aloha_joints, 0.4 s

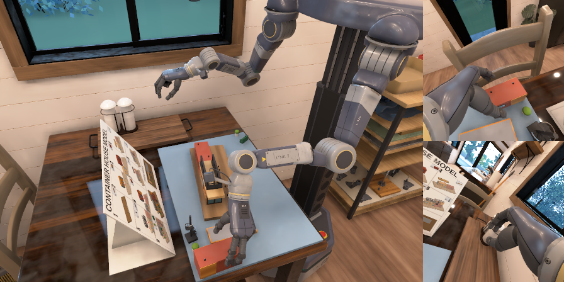R joints 85 32 -79 114 4 -60 33, 521 -369 246, 42 -15 -90, 83 -34 44, 18, tips 15 30 125, 24 64 126, 6 63 126, -10 40 66, -21 39 59. L joints 11 38 -34 60 -20 -77 108, 646 242 94, 38 -9 -92, -21 -98 1, 87, tips 15 4 125, 24 -98 126, 6 -98 125, -10 -41 66, -21 -39 59. Torso joints 638. Base. Camera 919 585 787, -44 -66 -61, -84 55 1
[0.192, 0.660, -0.600, 1.050, -0.344, -1.352, 1.877, 0.91, 0.015, 0.004, 0.125, 0.024, -0.098, 0.126, 0.006, -0.098, 0.125, -0.010, -0.041, 0.066, -0.021, -0.039, 0.059, 1.483, 0.553, -1.379, 1.984, 0.064, -1.044, 0.575, 0.19, 0.015, 0.030, 0.125, 0.024, 0.064, 0.126, 0.006, 0.063, 0.126, -0.010, 0.040, 0.066, -0.021, 0.039, 0.059, 0.638, 0.000, 0.000, 0.000]

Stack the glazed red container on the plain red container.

[0.174, 0.669, -0.601, 0.967, -0.353, -1.281, 1.913, 0.67, 0.015, -0.007, 0.124, 0.024, -0.086, 0.125, 0.006, -0.084, 0.125, -0.010, -0.041, 0.065, -0.021, -0.039, 0.059, 1.485, 0.553, -1.379, 1.981, 0.064, -1.040, 0.573, 0.19, 0.015, 0.030, 0.125, 0.024, 0.064, 0.126, 0.006, 0.064, 0.126, -0.010, 0.041, 0.066, -0.021, 0.040, 0.059, 0.638, 0.000, 0.000, 0.000]
